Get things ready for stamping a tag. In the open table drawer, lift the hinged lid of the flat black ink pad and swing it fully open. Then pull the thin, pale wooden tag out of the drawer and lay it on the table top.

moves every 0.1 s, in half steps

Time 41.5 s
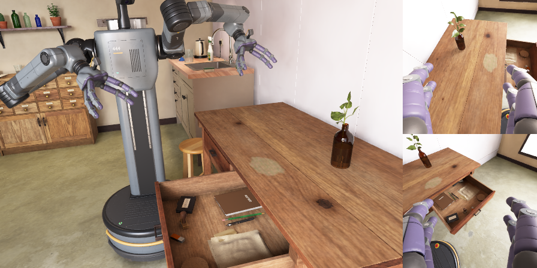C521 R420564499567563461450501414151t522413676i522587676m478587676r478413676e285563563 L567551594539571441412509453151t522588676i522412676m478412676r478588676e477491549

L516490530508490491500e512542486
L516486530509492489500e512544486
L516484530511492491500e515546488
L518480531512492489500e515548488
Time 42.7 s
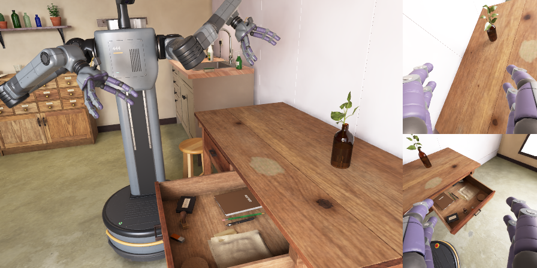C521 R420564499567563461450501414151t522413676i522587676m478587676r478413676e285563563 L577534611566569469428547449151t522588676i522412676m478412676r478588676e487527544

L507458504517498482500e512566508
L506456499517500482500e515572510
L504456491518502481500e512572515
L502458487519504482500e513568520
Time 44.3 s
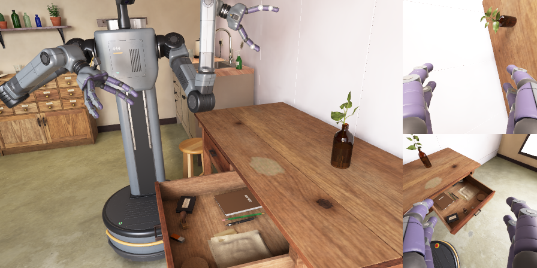C521 R420564499567563461450501414151t522413676i522587676m478587676r478413676e285563563 L571509580589543484459590515151t522588676i522412676m478412676r478588676e497585573

L471526428523520494500e503544553
L470534422522522496500e499542552
L465546412516524498500e491542554
L459560399507526504500e482542553
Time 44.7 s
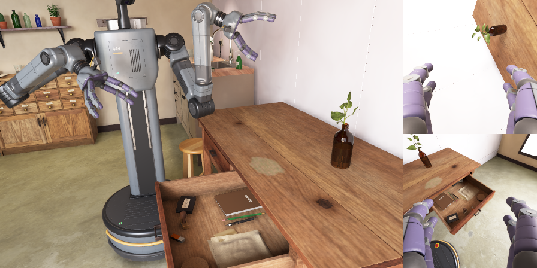C521 R420564499567563461450501414151t522413676i522587676m478587676r478413676e285563563 L563519559587543476467587536151t522588676i522412676m478412676r478588676e496595585

L448574386498528511500e472540549
L435588380489528519500e463540548
L426596384485528526500e459536547
L421600395485526531500e457532546
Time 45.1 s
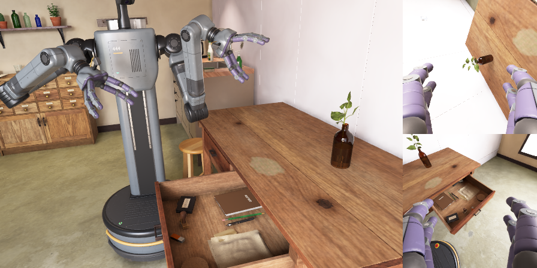C521 R420564499567563461450501414151t522413676i522587676m478587676r478413676e285563563 L548540532573553456462584537151t522588676i522412676m478412676r478588676e489603596

L417602411486520536500e458530544
L418604429486516539500e460526546
L426602446488510540500e463522548
L435598464491504542500e467518546
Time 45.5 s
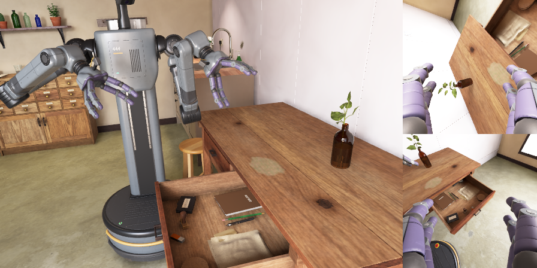C521 R420564499567563461450501414151t522413676i522587676m478587676r478413676e285563563 L530563518552566446442574534151t522588676i522412676m478412676r478588676e481609607

L447592479493498543500e468514544
L454588489494494542500e471514543
L463582497495490540500e474512543
L468578505496488538500e477508542
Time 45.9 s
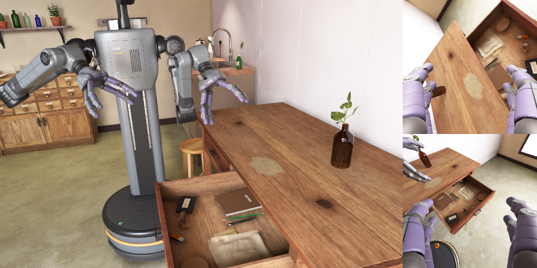C521 R420564499567563461450501414151t522413676i522587676m478587676r478413676e285563563 L520581515535576445422556528151t522588676i522412676m478412676r478588676e475612617

L470572509500488536500e478506541
L471566512501488534500e481504536
L472560513501486532500e482504534
L474556514500486529500e483504532
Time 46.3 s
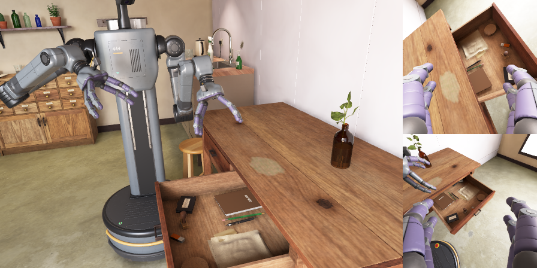C521 R420564499567563461450501414151t522413676i522587676m478587676r478413676e285563563 L512598518518583448407531518151t522588676i522412676m478412676r478588676e470613626

L477550513502488526500e485502531
L478544514503488524500e487500527
L478540514503488521500e488498526
L481536514503490521500e488500521
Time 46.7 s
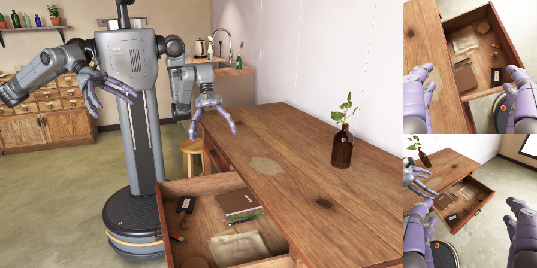C521 R420564499567563461450501414151t522413676i522587676m478587676r478413676e285563563 L507608521508587451401514509151t522588676i522412676m478412676r478588676e467614633

L483530511502490518500e491500518
L486524510503492514500e492498516
L489520509502494511500e494498513
L490516508502494508500e495500511
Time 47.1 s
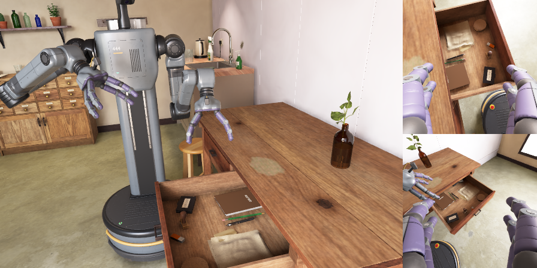C521 R420564499567563461450501414151t522413676i522587676m478587676r478413676e285563563 L504613523502588452400504504151t522588676i522412676m478412676r478588676e465613636

L492512504502496508500e497500508
L495506504501498506500
L499504502
hold
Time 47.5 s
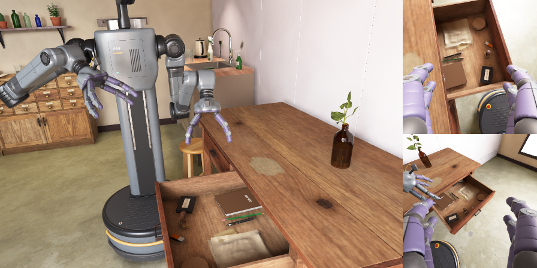C521 R420564499567563461450501414151t522413676i522587676m478587676r478413676e285563563 L503615524499588453400500501151t522588676i522412676m478412676r478588676e464613637

L500500500
hold
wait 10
L489518498t500492500i500508500m500508500r500492500
L476540496502502501500t500488500i500512500m500512500r500488500
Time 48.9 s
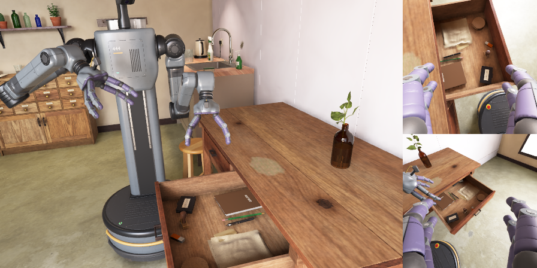C521 R420564499567563461450501414151t522413676i522587676m478587676r478413676e285563563 L501617524499588453400500502146t522583676i522417676m478417676r478583676e464613638

L464562493503506499500t500489500i500512500m500511500r500489500
L456574490503508499500t500492500i500511500m500511500r500489500
L453582488503508499500t500495500i500511500m500511500r500489500
L450584488501506498500t500495500i500511500m500511500r500489500e488494533
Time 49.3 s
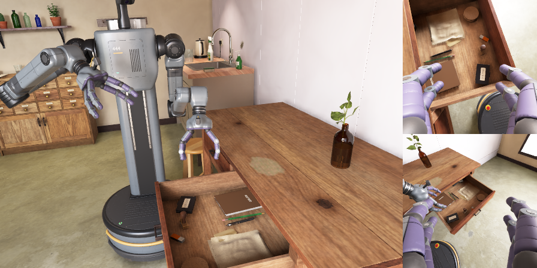C521 R420564499567563461450501414151t522413676i522587676m478587676r478413676e285563563 L491634521497590456400500507120t522572676i522432676m478432676r478568676e460612645

L450584488500506500500t500494500i500511500m500511500r500489500
L452584490502508501500t500493500i500511500m500511500r500489500
L453582491503508499500t500492500i500510500m500510500r500490500
L456576490503506499500t500492500i500504500m500504500r500496500
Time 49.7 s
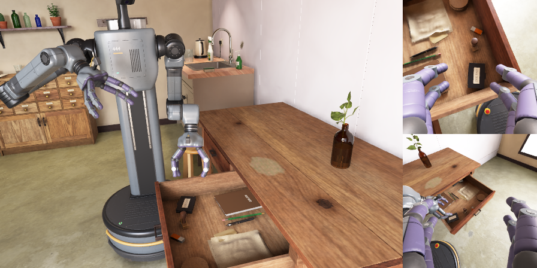C521 R420564499567563461450501414151t522413676i522587676m478587676r478413676e285563563 L481653519495591458401500513099t522563676i522444676m478444676r478556676e457611649

L465558491502504501500t500491500i500503500m500503500r500497500
L474540495500504500500t500502500
L488520499t500495500i500515499m500515499r500485499
L497506501t500498500i500501500m500501500r500499500
